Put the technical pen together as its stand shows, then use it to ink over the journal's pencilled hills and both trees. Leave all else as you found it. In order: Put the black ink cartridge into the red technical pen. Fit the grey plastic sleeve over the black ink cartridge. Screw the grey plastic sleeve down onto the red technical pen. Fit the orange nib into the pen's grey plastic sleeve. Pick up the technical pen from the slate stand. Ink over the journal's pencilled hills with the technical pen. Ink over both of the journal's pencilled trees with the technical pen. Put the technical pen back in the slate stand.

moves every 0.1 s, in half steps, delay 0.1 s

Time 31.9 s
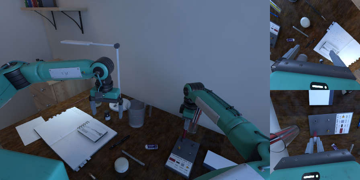C528 R567636395501600500438501422013e580582302 L470604379500600500402500521110e378560390

R498498499501606503500e497498505 Le500502500
R498498499501606503500 Le504510502
R496498498502606501500
R496498498502606501500
R498498499502608501500
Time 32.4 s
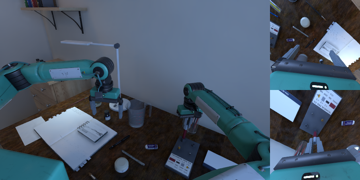C528 R567636395501600500400501507013e580581302 L470604379500600500402500521110e378561391

R498498499502606501500e497500505
R497498501502606501500
R498498499502606501500
R498498499502606501500e499500502 Le503502499
R498498499502606501500
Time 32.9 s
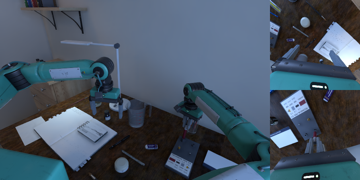C528 R567636395500600500450500587013e580581302 L470604379500600500402500521110e378561390

R498498499502606501500
R498498499502608501500
R498498499503608499500e499498502 Le500502500
R497498501503606499500
R498498499503606499500
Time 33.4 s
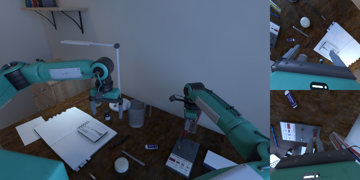C528 R567636395500600500544500590013e580581302 L470604379500600500402500521110e378561390

R498498499502606501500
R498498499502600501510e498498499
R498498499503564499500
hold
hold
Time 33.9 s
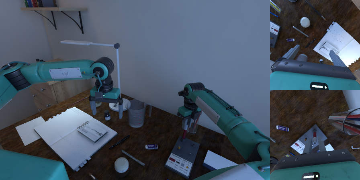C528 R567636395500600500590499543023e580581302 L470604379500600500402500521110e378561390

R496498498500492500500
R496496498500456500500
R498496499500418500500
R498498499498398499500e497496507
R498498499499394497500
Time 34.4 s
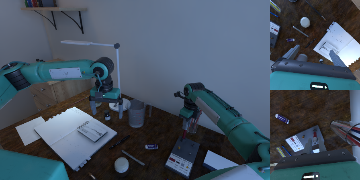C528 R567636395500600500559500581023e580581302 L470604379500600500402500521110e378561390

R498496499501394498500
R497498496500394500500
R499496497498394499500
R498496499499394497500e497498507
R498498499501394498500
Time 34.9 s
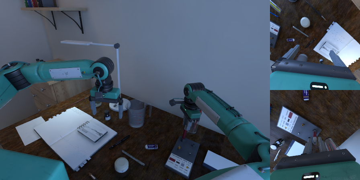C528 R567636395501600500466500594023e580582302 L470604379500600500402500521110e378561390

R496498498500392500500
R498498499498394499500e497500505 Le500502500
R498498499498394499500
R496496498499394497500
R496496498501394498500
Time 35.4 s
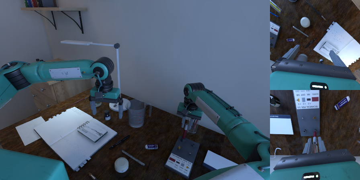C528 R567636395500600500403500525023e580582302 L470604379500600500402500521110e378561390

R499496497500392500500e498498504 Le503500499
R499498497498394499500
R498498499499394497500
R496498498501394498500e498500504
R496496498500392500500 Le504510502
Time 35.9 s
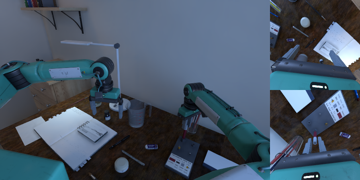C528 R567636395500600501425500433023e580582302 L470604379500600500402500521110e378560390

R498496499498394499500
R498498499499394497500
R498498499501394498500e497498505
R499496497501394498500
R499496497500402500500
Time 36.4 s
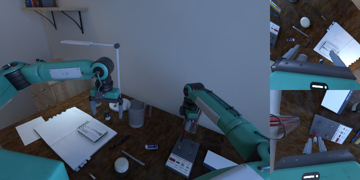C528 R567636395500600501513501401023e580581302 L470604379500600500402500521110e378561390

R496498498500436500500
hold
hold
R499496497500500500477
hold
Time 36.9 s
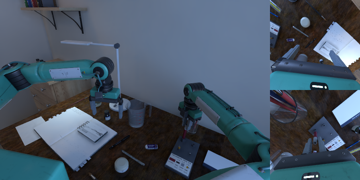C528 R567636395500600501540501409013e580582302 L470604379500600500402500521110e378561390

R498498499
hold
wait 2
R498498499500544500500
R498498499500588500500e497498507
R496498498500606500500
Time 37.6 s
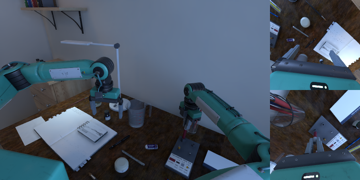C528 R567636395500600500510500401013e580582302 L470604379500600500402500521110e378561390

R496498498500604500500
R496498498502606501500e498498504 Le500502500
R498498499502606501500
R498498499502606501500
R498498499501606503500
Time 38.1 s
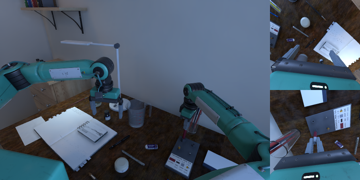C528 R567636395501600500424501435013e580582302 L470604379500600500402500521110e378561390

R498498499502606501500e497500505
R496498498502608501500
R496498498502606501500
R498498499502606501500e498500504 Le500502500
R498498499502606501500
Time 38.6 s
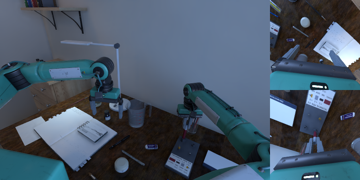C528 R567636395501600500404501526013e580582302 L470604379500600500402500521110e378561390

R498498499502606501500
R498498499502606501500e497502505
R498498499502606501500
R498498499502606501500
R498498499502608501500e499498502 Le500502500
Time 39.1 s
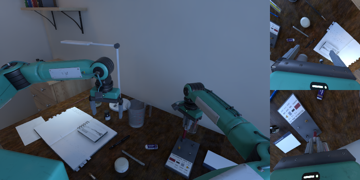C528 R567636395500600500468501595013e580582302 L470604379500600500402500521110e378561390

R497498501503608499500
R496498500503606499500
R498498499502604501500
R498498499504606502500e498500504
R498498499502606501500
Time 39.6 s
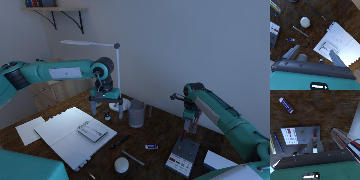C528 R567636395500600500560500580013e580582302 L470604379500600500402500521110e378560390

R496498498503600499510
R498498499503564499500
R498498499
hold
R498498499500492500500
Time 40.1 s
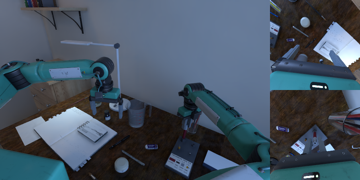C528 R567636395500600501590499543023e580582302 L470604379500600500402500521110e378560390

R498498499500454500500e497494505 Le500502500
R496498498498412499500
R497496496499390497500
R498496499501388498500
R498496499500388500500e497500505
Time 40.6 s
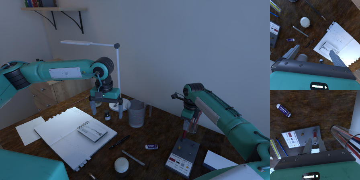C528 R567636395501600500547499588023e580582302 L470604379500600500402500521110e378560390

R498498499498386499500 Le504510502
R498498499498386499500
R498496499500386500500e497500505
R497496496501388498500
R497496496501386498500
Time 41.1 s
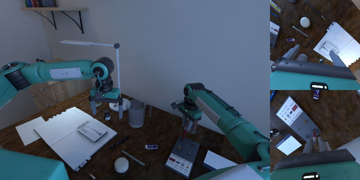C528 R567636395500600501440500580023e581582302 L470604379500600500402500521110e378561390

R496498498499386497500e497500507
R498498499498388499500
R498498499498388499500
R498498499501394498500e497498505 Le500502500
R499498497501432498500
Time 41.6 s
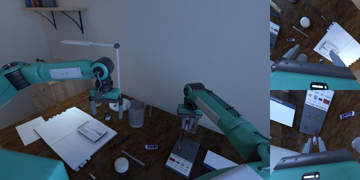C528 R567636395500600501400500490023e580582302 L470604379500600500402500521110e378561390

hold
R496496498
R496498498500500500477
hold
hold
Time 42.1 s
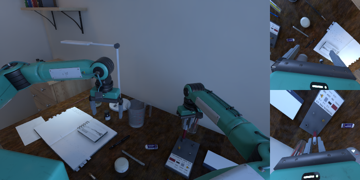C528 R567636395500600501402500479013e581581302 L470604379500600500402500521110e378561390

hold
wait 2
R498496499500524500500
R498496499500546500500
R498496499500556500500
R498496499500558500500
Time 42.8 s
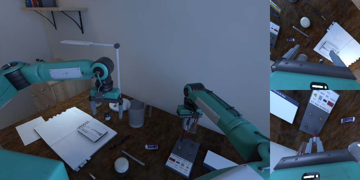C528 R567636395500600500400500506013e580582302 L470604379500600500402500521110e378561390

R498496499500558500500
R498496499500556500500
R496496498500556500500e498496504 Le500502500
R496498498500556500500
R496496498502556501500
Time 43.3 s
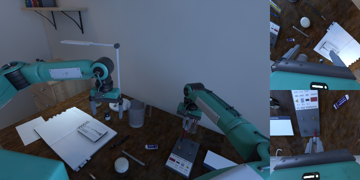C528 R567636395500600500417500555013e580582302 L470604379500600500402500521110e378561390

R498496499502556501500
R498496499502558501500
R496496498500558500500
R496496498500556500500e497498505
R496498498502556501500
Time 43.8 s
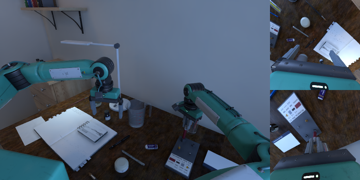C528 R567636395501600500456500590013e580582302 L470604379500600500402500521110e378561390

R498496499502556501500
R498496499502556501500
R498496499502558501500
R496498498502558501500e498496504 Le504502500
R496498498502556501500
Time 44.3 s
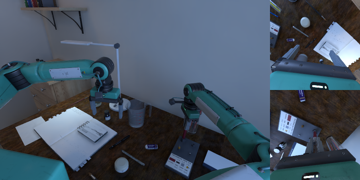C528 R567636395500600500507500600013e580582302 L470604379500600500402500521110e378561390

R498496499502556501500
R497496501502556501500
R497496501502558501500
R496496500502556501500
R496496498502556501500e499496502 Le503500499
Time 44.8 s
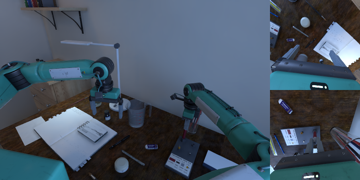C528 R567636395500600500555500583013e580582302 L470604379500600500402500521110e378561390

R498496499502556501500
R498496499502556501500
R498496499502542501500
R499498497500482500500
hold
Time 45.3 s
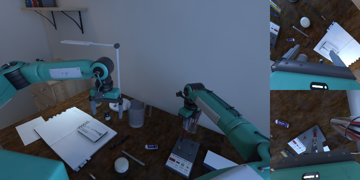C528 R567636395500600500577500564013e580582302 L470604379500600500402500521110e378560390

hold
hold
hold
R498496499499500497518
hold
hold
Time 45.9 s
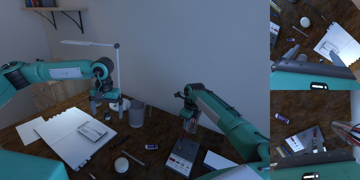C528 R567636395500600500573500569023e580582302 L470604379500600500402500521110e378560390

R496498498500500500500
R496496498500498500500
R497490496500492500500
R499482497500486500500
R498476499500476500500
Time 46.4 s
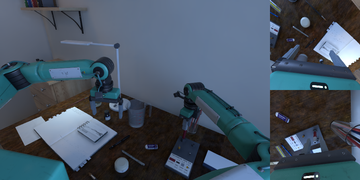C528 R567635395500600500569500573031e580582302 L470604379500600500402500521110e378560390

R498470499500468500500
R496466498500464500500
R494468495500464500500e498488504
R490474489501464498500e500486500
R487484481501462498500
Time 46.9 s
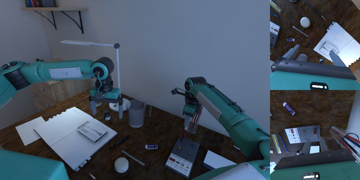C528 R566627394500600500543500590031e581579302 L470604379500600500402500521110e378560390

R483494474500462500500
R481498471500462500500
R479500470498464499500
R477500469498464499500
R479500470500462500500
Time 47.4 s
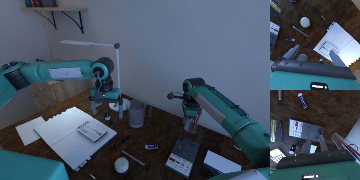C528 R562627387501600500509500600031e582579296 L470604379500600500402500521110e378560390

R479500470500462500500
R481502471500464500500
R482506476500464500500
R486512482498464499500
R492518489498466499500
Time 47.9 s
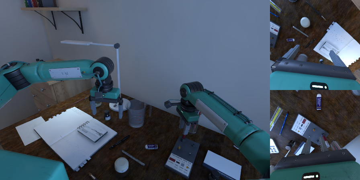C528 R558629381501600500478500598031e584580291 L470604379500600500402500521110e378561390

R495526496500466500500e499504502
R499528497500466500500e500502500
R499528497500466500500
R498528499500466500500
R498530499500466500500
